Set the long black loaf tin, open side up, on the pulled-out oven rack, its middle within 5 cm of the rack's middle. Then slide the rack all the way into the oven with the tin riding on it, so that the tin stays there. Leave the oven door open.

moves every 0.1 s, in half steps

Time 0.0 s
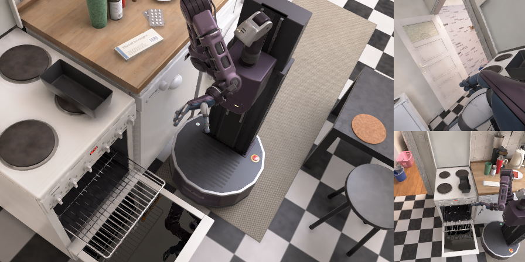C557 R525746412485533407401487511081t513490603i518589604m503590605r489590602l476588586e522700494

R502502499
R502500499
R502496501e498492506
R502486501e498482506
R502478501e499474504
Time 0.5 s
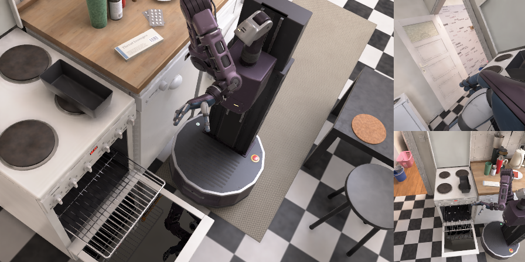C557 R525744412485533407401487511081t513490603i518589604m503590605r489590602l476588586e522699494

R502472499e499466504
R501464498e499460504
R501456498e498454506
R502450501e497452510
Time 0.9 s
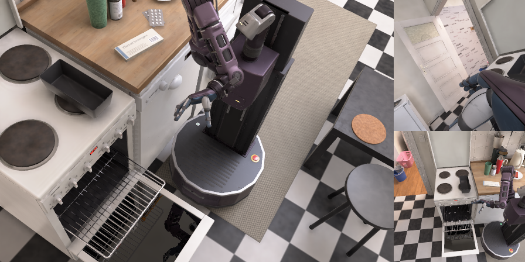C557 R525736412485533407401487511081t513490603i518589604m503590605r489590602l476588586e522691494

R502446501e497452512
R502448499e497452510
R502454499e498454506
R502458499e501454504
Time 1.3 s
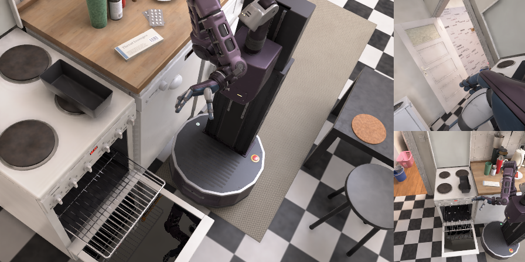C557 R525726412485533407401487511081t513490603i518589604m503590605r489590602l476588586e522682495

R501460498e501454504
R501456498e498454506
R502458499e499454504
R502458501e498456506
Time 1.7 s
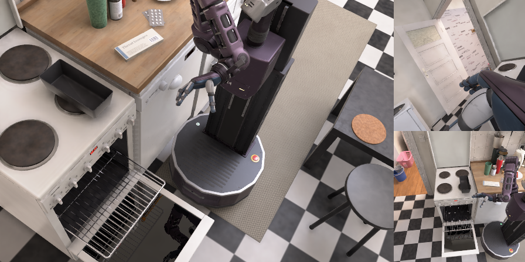C557 R525717412485533407401487511081t513490603i518589604m503590605r489590602l476588586e522673495

R502460501e499456504
R502458499e499454504
R502458499e499454504
R502458499e498454506
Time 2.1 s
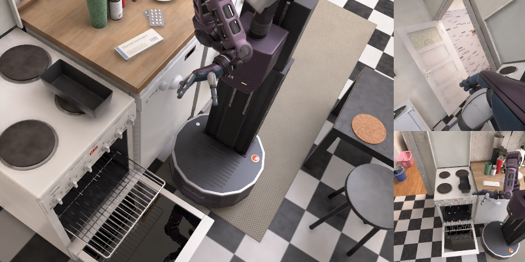C557 R525708412485533407401487511081t513490603i518589604m503590605r489590602l476588586e522664495

R500458500e498454506
R502456501e498454506
R502456499e499454504
R502458499e501454504
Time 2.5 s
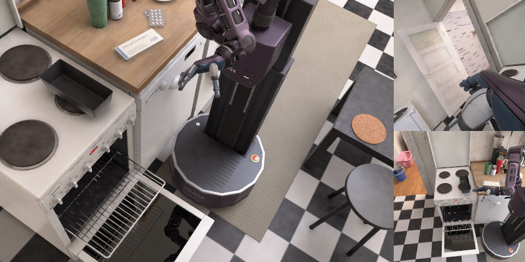C557 R525699412485533407401487511081t513490603i518589604m503590605r489590602l476588586e522655495

R501462498e501454502
R502458499e499454504
R502456499e498454506
R502456499e498454506
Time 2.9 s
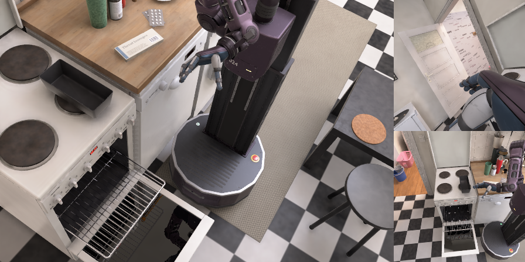C557 R525690412485533407401487511081t513490603i518589604m503590605r489590602l476588586e522646495

R502458501e498454506
R502458499e499454504
R502456499e498454506
R502458499e499454504
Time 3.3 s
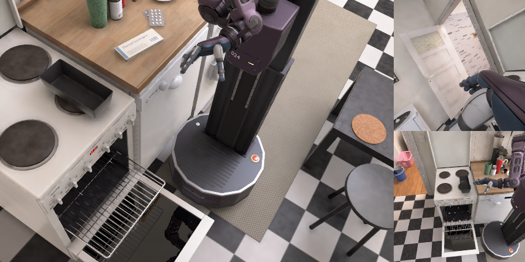C557 R525681412485533407401487511081t513490603i518589604m503590605r489590602l476588586e522637495

R502458499e498454506
R502458499e499454504
R502458499e498454506
R502460501e499454504
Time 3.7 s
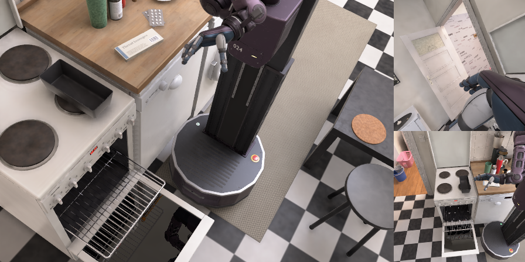C557 R525672412485533407401487511081t513490603i518589604m503590605r489590602l476588586e522628495

R502458501e499454504
R501460498e499454502
R502466499e502454499
R502476499e502462499
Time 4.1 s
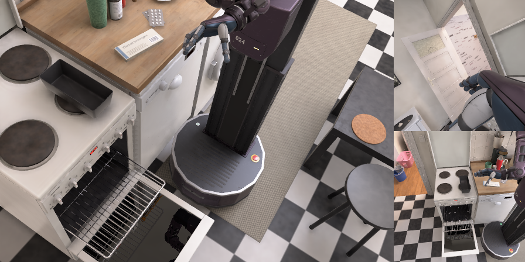C557 R525664412485533407401487511081t513490603i518589604m503590605r489590602l476588586e522619494

R502484499e499474502
R502492499e499488504
hold
hold
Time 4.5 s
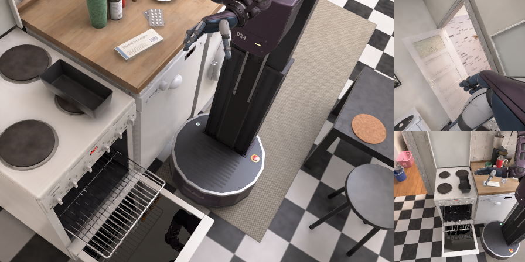C557 R525661412485533407401487511081t513490603i518589604m503590605r489590602l476588586e522616493

hold
hold
R505506497503498497500
R510516494506496491500
R515528490510494486500
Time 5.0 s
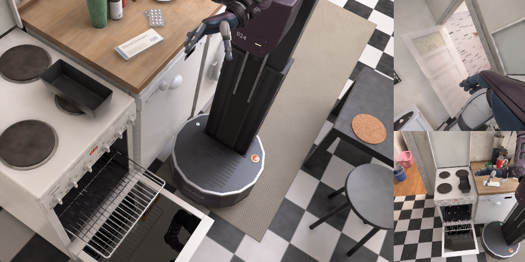C557 R526663412488536407401491509081t513490603i518589604m503590605r489590602l476588586e522616493

R524538486514490479500
R533548484520486472500
R545554485524480463500
R557558486526476457500
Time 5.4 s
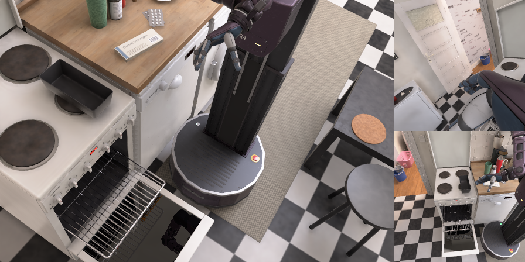C557 R532672409503547412400507501081t513490603i518589604m503590605r489590602l476588586e516619489

R570558488528472450500
R583554491528468441500
R594542496528466433500
R603522501526462426500
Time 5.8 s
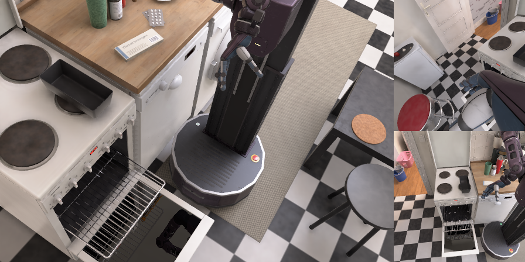C557 R551682408545554429416551485081t513490603i518589604m503590605r489590602l476588586e506626483

R607498504522460417500
R602468505517460407500
R588432503508462399500
R561402498501468395500
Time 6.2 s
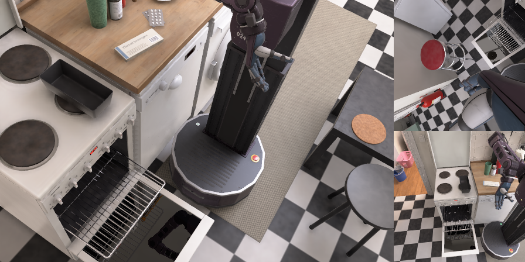C557 R572672410585516450469592477081t513490603i518589604m503590605r489590602l476588586e491640477

R528388497495474393500e429602487
R506402502500480401500
R497426510508482409500
R492446514516484415500
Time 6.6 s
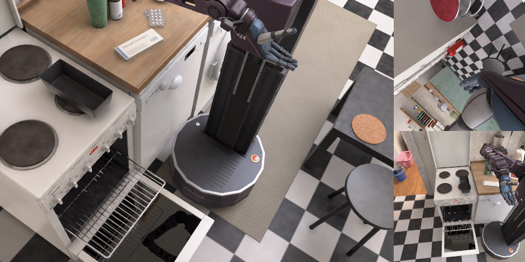C557 R573652411583460461535592480081t513490603i518589604m503590605r489590602l476588586e479661474

R477450510522486417500
R455450505523488415500
R430456498523492415500
R405466491525496414500
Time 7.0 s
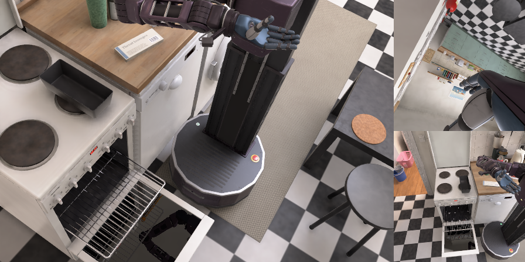C557 R561641411552427455580559497081t513490603i518589604m503590605r489590602l476588586e474685471

R384480484525502414500e497630518
R367498479527506414500e505626528
R353518477529510417500e511622538
R342540478528514418500e519620546
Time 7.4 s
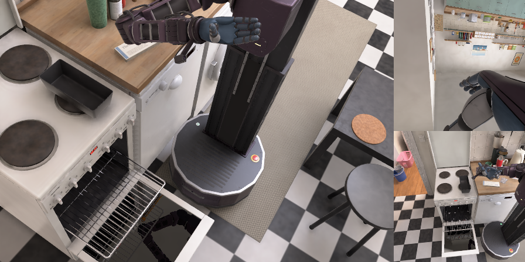C557 R531641406504421438600506499081t513490603i518589604m503590605r489590602l476588586e475711476

R339562482529518421500
R338586488531520423500
R339606498534520426500
R325626505539526425500e533584579
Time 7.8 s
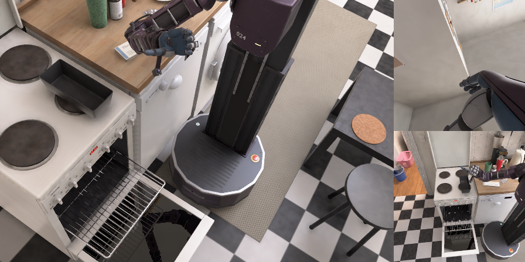C557 R497659404460447425589459482081t513490603i518589604m503590605r489590602l476588586e480732489

R291656514547534417500e532570587
R272688530554538413500e531556593
R282708557559538412500e528540597
R320712586556534416500e527530592
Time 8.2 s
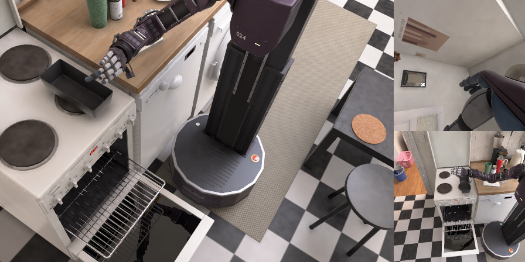C557 R457693409430501429553433448081t513490603i518589604m503590605r489590602l476588586e485743508

R357704609550528420500e528522588
R393686622545522425500e528514582
R424664629539518432500e525504577
R450642632534514437500e523498575
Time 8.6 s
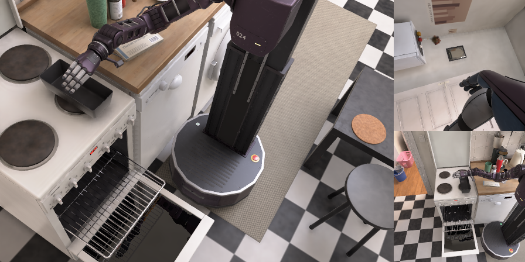C557 R432736436438561451505441420081t513490603i518589604m503590605r489590602l476588586e491746526

R470618629528510443500e521494570
R484594622522506450500e516488562
R494572608518504457500e514486556
R501554596512502462500e512482549
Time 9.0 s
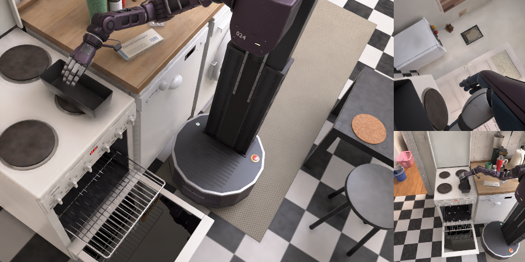C557 R429754460461584463484454412081t513490603i518589604m503590605r489590602l476588586e495745539

R506540585509502467500e509482544
R508528570505500472500
R507518558506500479500
R507512543503500482500
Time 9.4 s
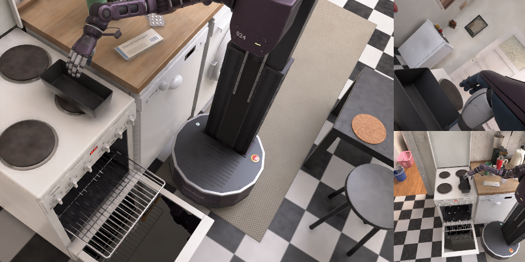C557 R431759474477591467476461411081t513490603i518589604m503590605r489590602l476588586e497742547

R506508531501500488500
R506504518502500492500
R504502509
hold
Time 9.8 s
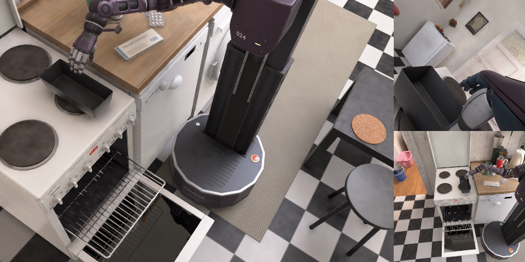C557 R432760478481593467475463411081t513490603i518589604m503590605r489590602l476588586e498741549

R501502498
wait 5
R503502497
hold
hold
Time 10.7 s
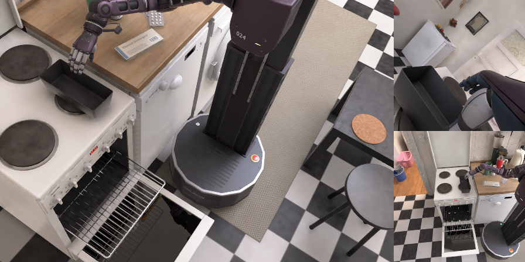C557 R432760477481593467475463411081t513490603i518589604m503590605r489590602l476588586e498741549

hold
R504518501t500505501i500495501m500495500r500495500l500497502
R506534502
R506544502i500494501m500495500r500495500l500497502
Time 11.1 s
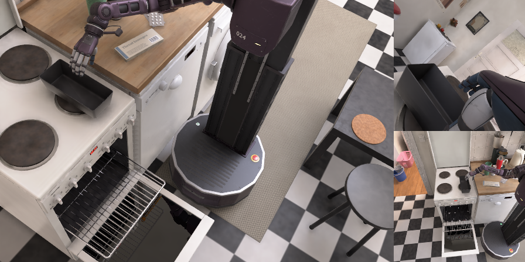C557 R432764478481593467475463411078t513494604i518584605m503585605r490585602l476585587e499742549

R502544499t500506500i500495500m500495500r500495500l500496502
R501542496t500506500i500495500m500495500r500495500
R500540494t500505500i500496500m500495500r500495500l500497502
R498538493t500505500i500496500m500495500r500495500
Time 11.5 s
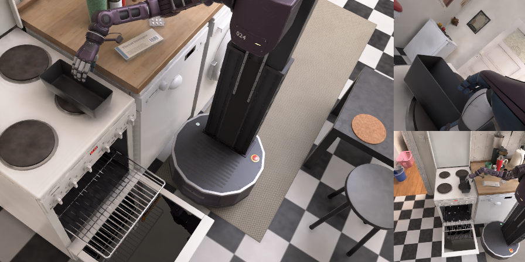C557 R432772477481593467475463411066t513500604i518578605m503579605r490579602l476582589e501745547

R498536493t500506500i500496500m500495500r500495500l501497501
R498536493t500506500i500496500m500495500r500495500l500495502
R498536493t500505500i500496500m500495500r500495500l500494502
R498534493t500505500i500496500m500495500r500495500l500495501
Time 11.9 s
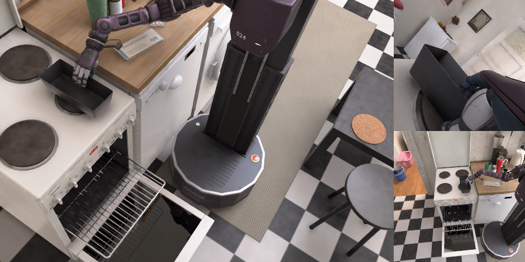C557 R431779476481593467475463411054t513507604i518573605m503573605r490573602l477573592e501747544

R498528493t500505500i500496500m500495500r500495500l500496500
R501518496t500505500i500495500m500495500r500495500l500499499
R501508498t500504500i500495500m500495500r500495500l499501499
Rt500504500i500495500m500495500r500495500l499502498
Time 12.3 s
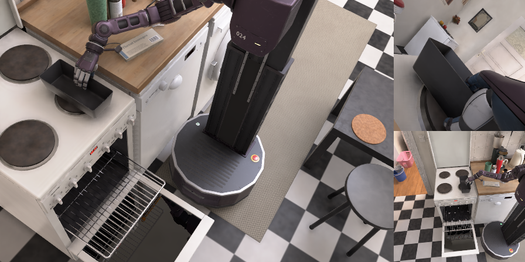C557 R431782476481593467475463411042t513512604i517567605m504567605r490567602l478568593e502748542

Rt500504500i500495500m500495500r500495500
Rt500504500i500495500m500495500r500495500
Rt500504500i500495500m500495500r500495500l500498499
Rt500504500i500494500m500495500r500495500l500495500
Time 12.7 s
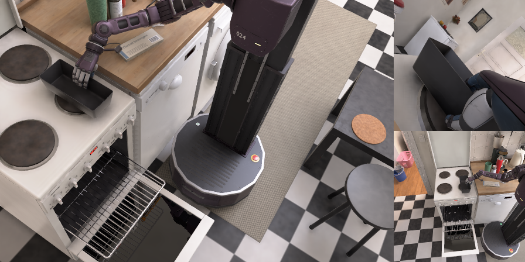C557 R431782476481593467475463411031t513517604i517561605m504561605r490561602l477568591e502748542

Rt500504500i500494500m500495500r500495500l500494500
Rt500504500i500494500m500495500r500495500l500494500
Rt500504500i500494500m500495500r500495500l500495500
Rt500504500i500494500m500495500r500495500l500495500
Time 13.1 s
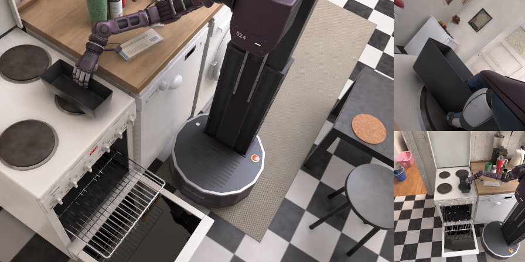C557 R431782476481593467475463411020t513521604i517553606m504555605r490554602l477561592e502748542

Rt500504500i500494500m500495500r500495500l500495500
Rt500504500i500494500m500495500r500495500l500495500
Rt500504500i500494500m500495500r500495500l500495500
Rt500505500i500494500m500495500r500495500l500495500
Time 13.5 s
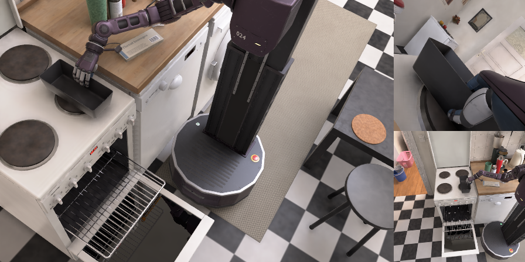C557 R431782476481593467475463411009t513526605i517546606m504548605r490548602l477555592e502748542

Rt500505500i500494500m500495500r500495500l500495500
Rt500505500m500495500r500495500l500495500
Rt500502500m500497500r500495500l500494500
Rt501518493i499490496m500497498r500494500l500489500
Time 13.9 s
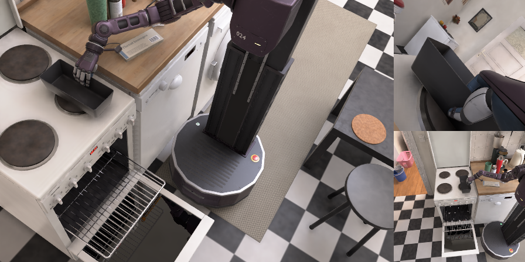C557 R431782476481593468474463410003t513528605i518543606m504543605r490542603l476548592e502748542

Rt504534482i498482491m500493495
Rt507543471i498476486m501490493
Rt506540472m501493495
Rt506539473i497475485m502491495r502492496l502498499
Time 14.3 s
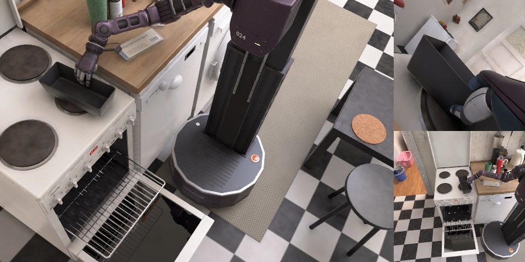C557 R431782476481593468474464410000t514533603i517542605m504541603r489540603l476541592e502748542

hold
R502498499l501498499
R502496501
hold
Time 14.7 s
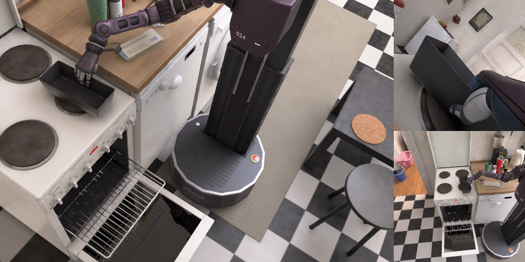C557 R431782476481593468474464410000t514532604i518542605m503540603r490538602l477539591e502748542

hold
hold
R501482498
R501466498
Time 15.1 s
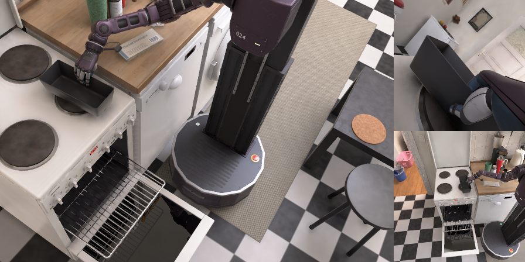C557 R431780476481593468474464410000t514532604i518542605m503540603r490538602l477539591e501748542

R502448501
R502440501
R502446499
R502458499
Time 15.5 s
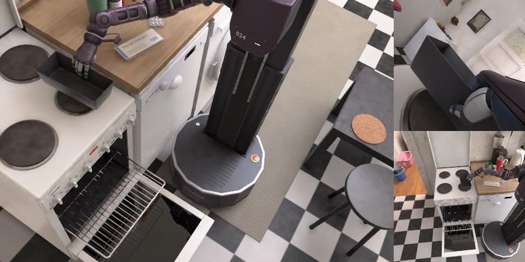C557 R431770476481593468474464410000t514532604i518542605m503540603r490538602l477539591e499744546

R502480501
R502490501
hold
R502498499
R502500499498500501500t504539474
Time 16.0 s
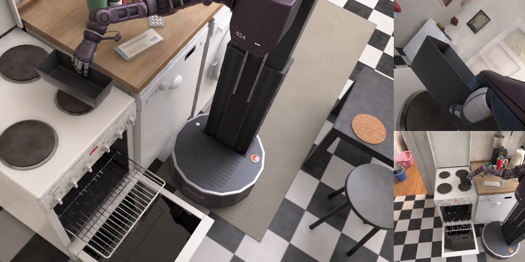C557 R431768476482593468474464410000t514532604i518542605m503540603r490538602l477539591e499743546

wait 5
R502500499
hold
hold
Rm502491494
hold
hold
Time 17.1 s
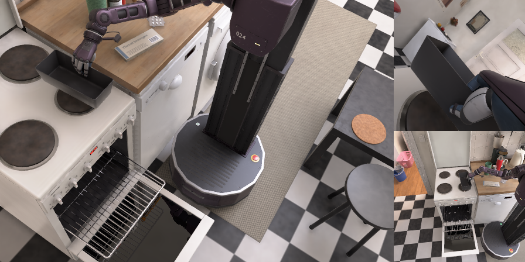C557 R431768476481593467474463411000t514532604i518542605m503540603r490538602l477539591e499744546

R517500484500506500500
R532500465500510500500
R553500440499518502500
R567498421499522502500e536544466
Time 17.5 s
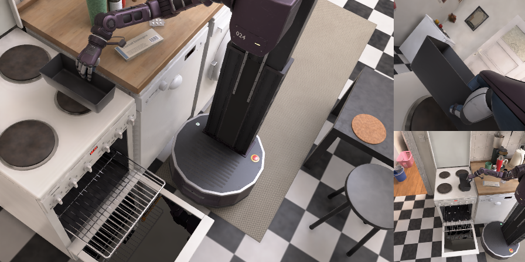C557 R436769470479593469468464412000t514532604i518542605m502540603r490538602l477539591e502746545

R578498409499526502500e547560440
R581498406498526501500e557566418
R579498405498528501500t503538474m502490494
R579498405499528502500
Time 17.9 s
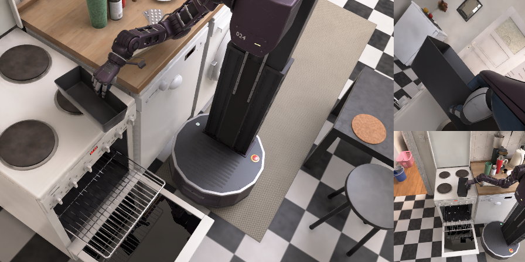C557 R451769452474593473453464419000t514532604i518542605m503540603r490538602l477539591e513759531

R580498403499528502500
R579498405499528502500e558526400
R579498405502528501500m501491494e539512415
R578498409501526502500e522502425
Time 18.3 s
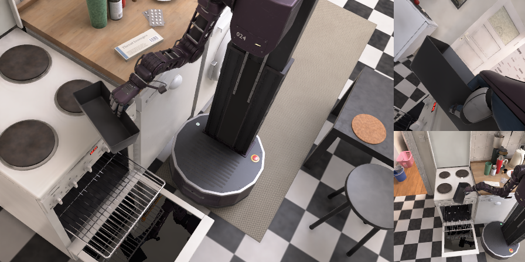C557 R467768433469593479438464430000t514532604i518542605m504540603r490538602l477539591e526765510

R579500407499526502500e521498421
R579502407499528502500e534494412
R577510405499528502500e529488408
R575522406499528502500e513482414
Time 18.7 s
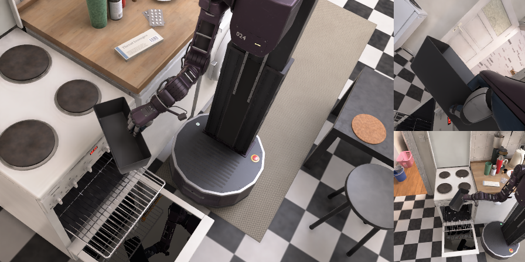C557 R482769414466593486426464443000t514532604i518542605m503540603r490537602l477539591e532765494

R564542416499528502500e491478425
R549554426499526502500e483474431
R530554448499520502500e483476446
R519542468500514500500e492482461
